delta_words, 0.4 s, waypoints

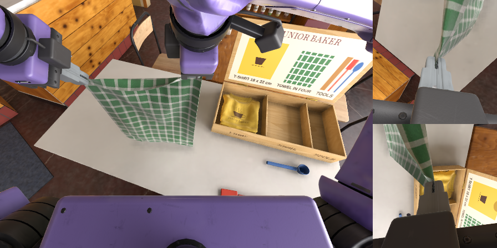R 16 210 250, 0 90 44, 0 -44 90, 2. L -240 229 249, 0 90 44, 0 44 -90, 3. Base. Head 0 60. Camera 639, 0 87 50, 100 0 0

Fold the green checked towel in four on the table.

R down 31 away 28 close 1 L down 31 away 27 open 2 B500500500 E500499
